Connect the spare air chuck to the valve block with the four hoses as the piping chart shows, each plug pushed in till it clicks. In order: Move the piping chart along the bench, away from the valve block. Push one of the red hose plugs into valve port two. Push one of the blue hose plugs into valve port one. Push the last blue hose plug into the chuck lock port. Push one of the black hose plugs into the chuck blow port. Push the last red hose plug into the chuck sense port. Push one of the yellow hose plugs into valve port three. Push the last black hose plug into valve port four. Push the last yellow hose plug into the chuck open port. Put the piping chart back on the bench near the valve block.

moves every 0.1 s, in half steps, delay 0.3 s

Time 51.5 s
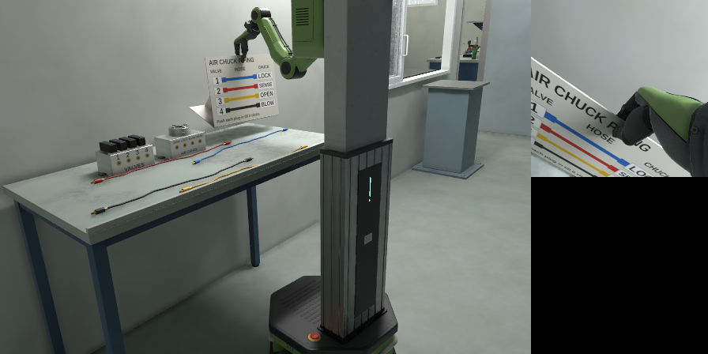C520 R467537763493600505427492568000t515539623i523551626m507551625r490543556e525544711

R477552520493500492500
R458536538487498485500
R444528549483498481500
R444520549481500480500
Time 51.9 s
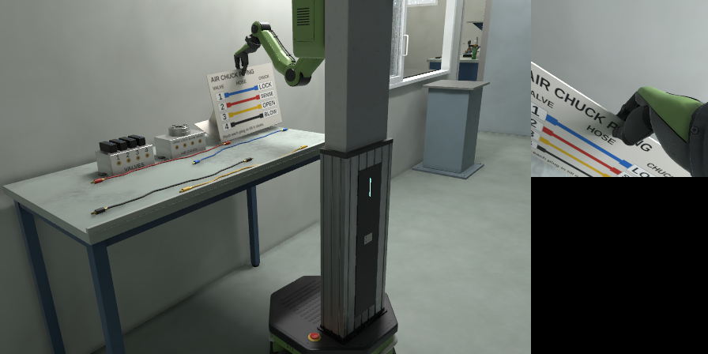C520 R467553762495600504424494565000t515539623i523551626m507551625r490543556e529551706

R453520542483500481500
R461522535486500482500
R468520529489500486500
R473518525492502489500
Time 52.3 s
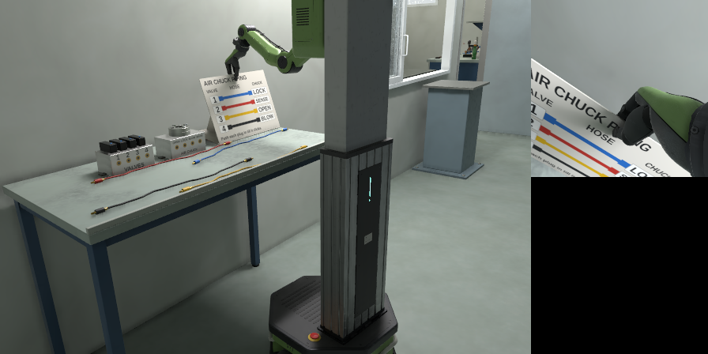C520 R456559771509599491424513564000t515539623i523551626m507551625r490543556e521538714

R480514519494502493500
hold
hold
hold
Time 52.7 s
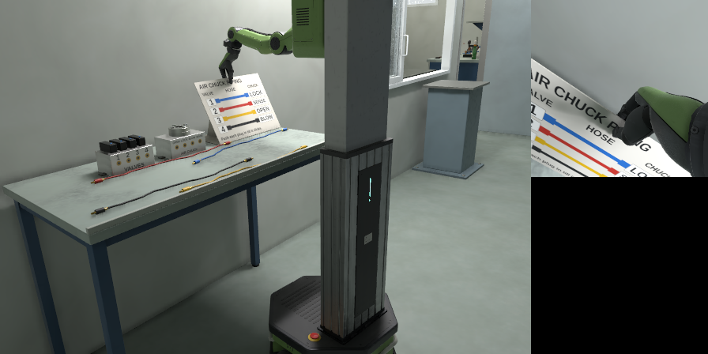C520 R451563776518597484426525562000t515539623i523551626m507551625r490543556e515520722

R500500500500500500500t503523490i497487494m498488493
R498498499t500504499i500498499m500498499
R497488501t500499500i500501500m500501500
R495476502m499500500
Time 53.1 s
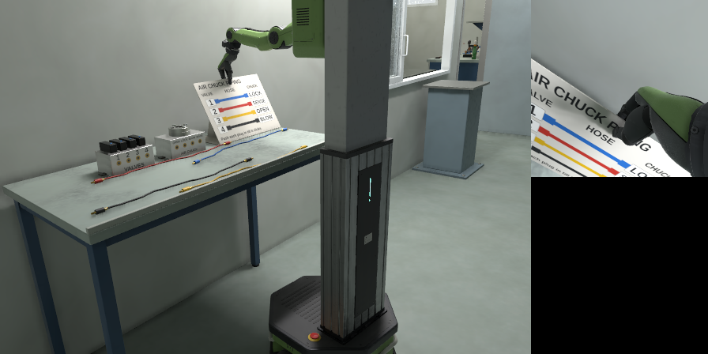C520 R450563777520596482426526562000t515539623i523551626m507551625r490543556e513514723

R492458507504500502500t500499499i499501499m499501499
R489448508503500504500t500500499m499500499
R489440510505500504500t500493500i501510500m500509500r500499502
R489442508505500504500t500484500i501520499m500519499r500499505
